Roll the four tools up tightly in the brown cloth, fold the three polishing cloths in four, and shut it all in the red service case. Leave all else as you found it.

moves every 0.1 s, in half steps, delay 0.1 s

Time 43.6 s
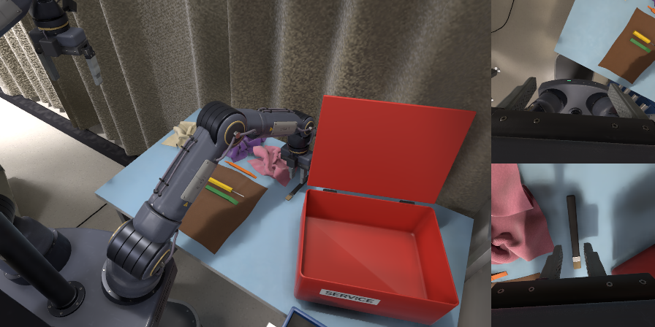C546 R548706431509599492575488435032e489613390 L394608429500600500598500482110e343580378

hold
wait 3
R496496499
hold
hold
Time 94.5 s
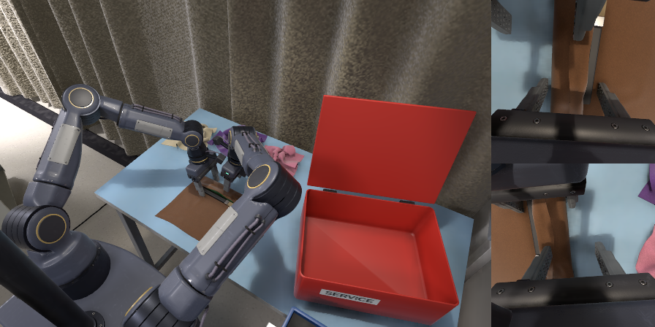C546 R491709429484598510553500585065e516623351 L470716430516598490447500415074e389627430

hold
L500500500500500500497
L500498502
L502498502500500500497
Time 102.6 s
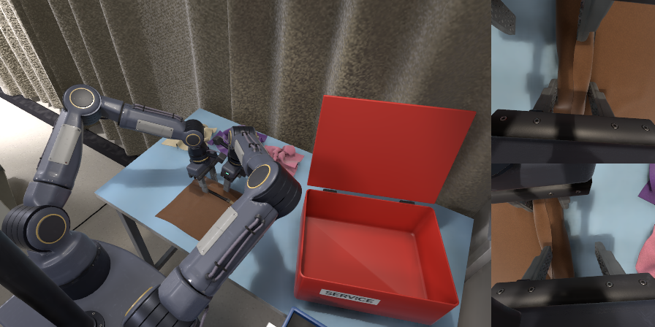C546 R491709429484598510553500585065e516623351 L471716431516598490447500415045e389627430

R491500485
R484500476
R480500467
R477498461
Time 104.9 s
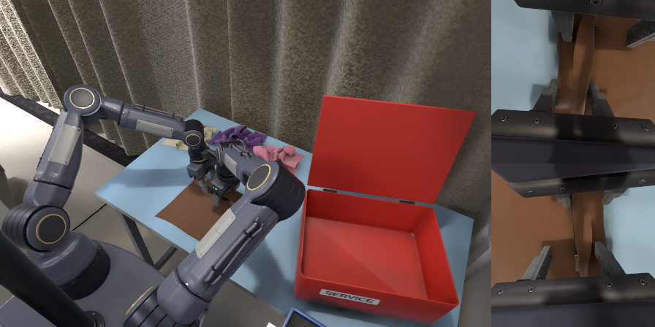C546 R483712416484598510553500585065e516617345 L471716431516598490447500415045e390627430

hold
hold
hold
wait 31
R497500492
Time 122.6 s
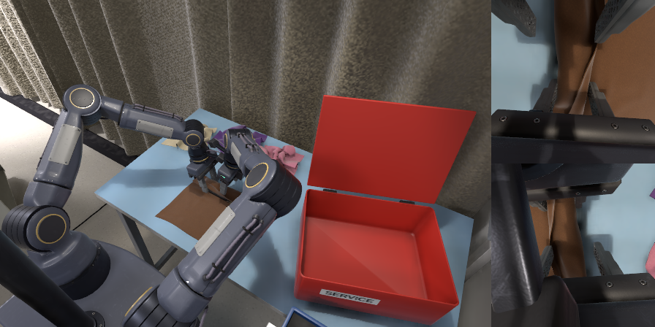C546 R488709425484598510553500585061e516620349 L471716431516598490447500415045e390627430

R497518494
R494514491
R494510487
R494508487
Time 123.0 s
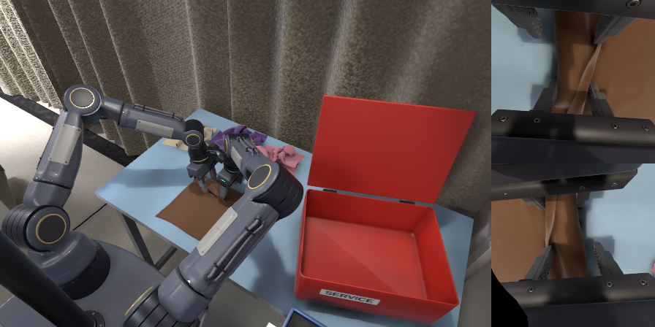C546 R487712424484598510553500585061e516621349 L471716431516598490447500415045e390627430

R494510489
R495512493
R495512495
R497512496
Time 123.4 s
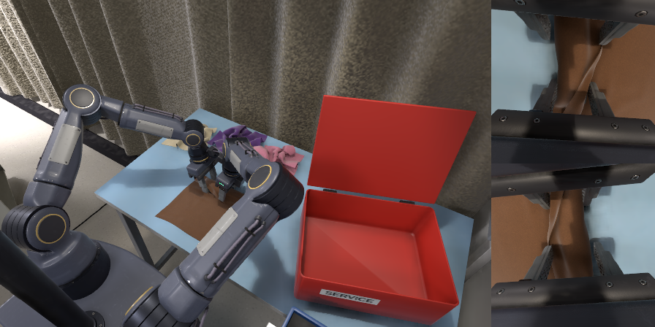C546 R487714422484598510553500585061e517621349 L471716431516598490447500415045e390627430

R497508496
hold
R500500498
hold
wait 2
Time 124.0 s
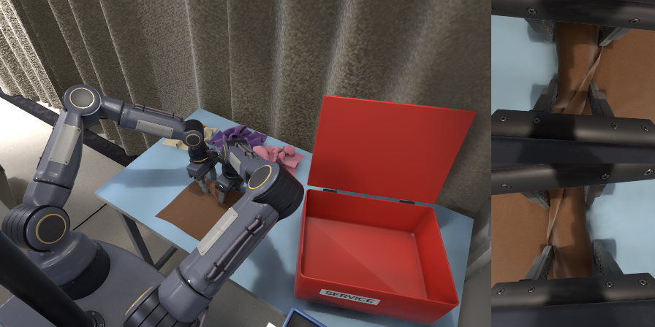C546 R486716422484598510553500585061e517622350 L471716431516598490447500415045e390627430

hold
R497498496502500500497
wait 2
R499500496500500500497
hold
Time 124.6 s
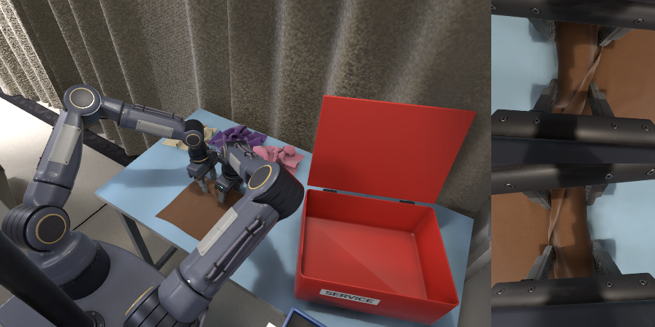C546 R486716422484598511553499585058e517621349 L471716431516598490447500415045e390627430

R499498496500500500497
hold
R497498496500500500497
hold
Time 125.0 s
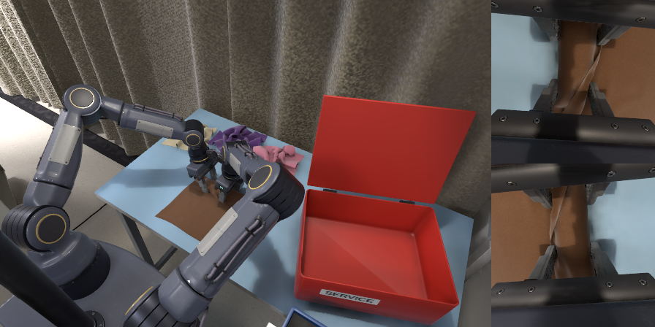C546 R486716421484598511553499585050e517621349 L471716431516598490447500415045e390627430

R498500498500500500497
hold
R500500498500500500497
hold
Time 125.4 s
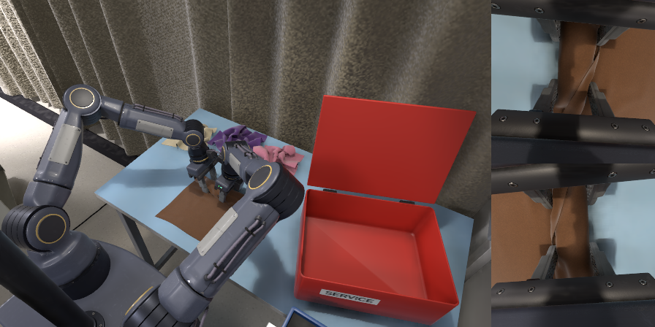C546 R486716421484598511553500585047e517621349 L471716431516598490447500415045e390627430

hold
hold
hold
hold
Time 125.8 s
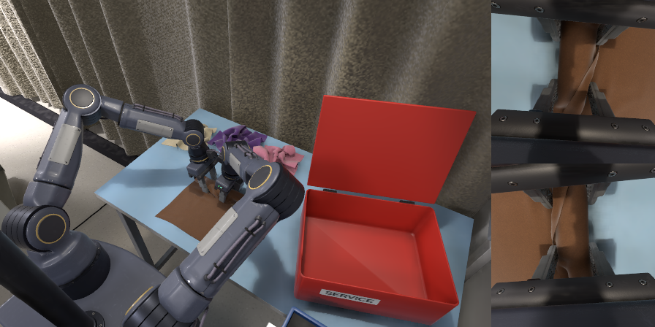C546 R486716421484598511553499585047e517621349 L471716431516598490447500415045e390627430

hold
hold
hold
hold
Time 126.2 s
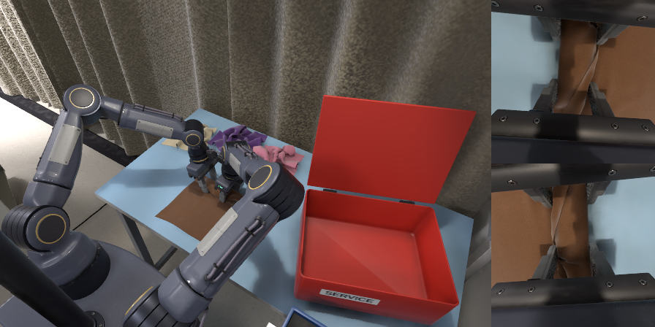C546 R486716421484598511553500585047e517621349 L471716431516598490447500415045e390627430

hold
hold
hold
hold
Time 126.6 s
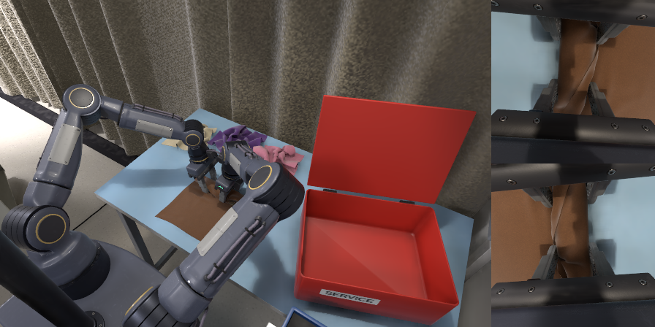C546 R486716421484598510553500585047e517621349 L471716431516598490447500415045e389627430

hold
hold
hold
hold
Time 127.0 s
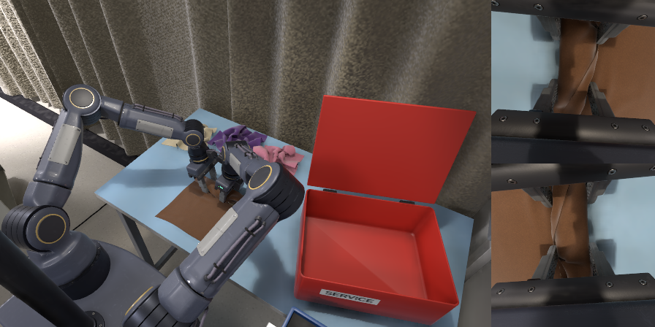C546 R486716421484598510553500585047e517621349 L471716431516598490447500415045e390627430

hold
hold
hold
hold
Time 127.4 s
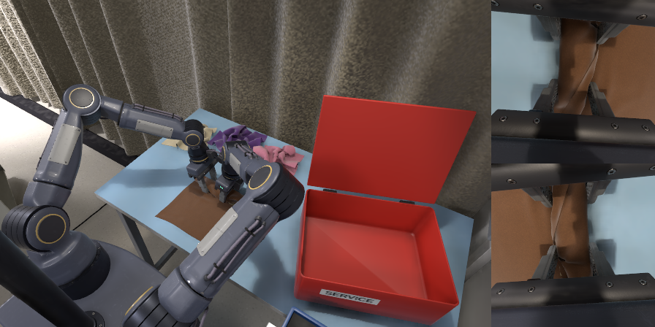C546 R486716421484598510553500585047e517621349 L471716431516598490447500415045e389627430

hold
hold
hold
hold
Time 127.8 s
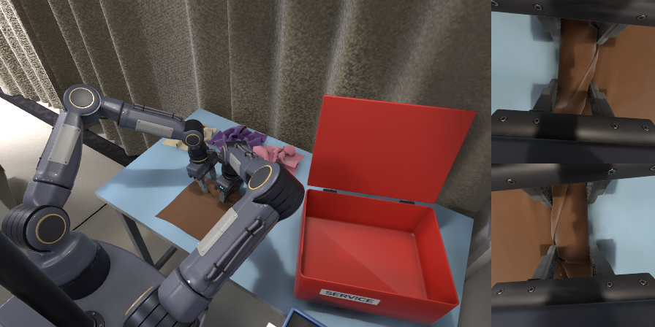C546 R486716421484598510553500585047e517621349 L471716431516598490447500415045e390627430

hold
hold
hold
hold
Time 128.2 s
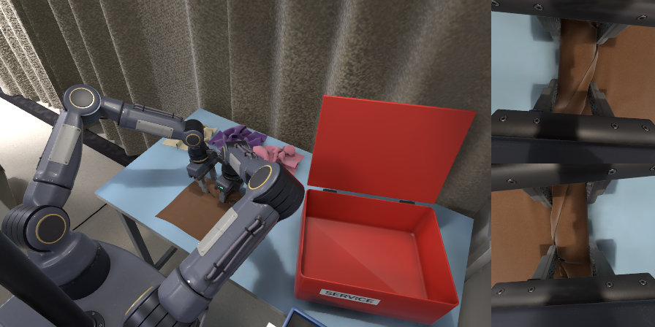C546 R486716421484598511553500585047e517621349 L471716431516598490447500415045e390627430

hold
hold
hold
hold
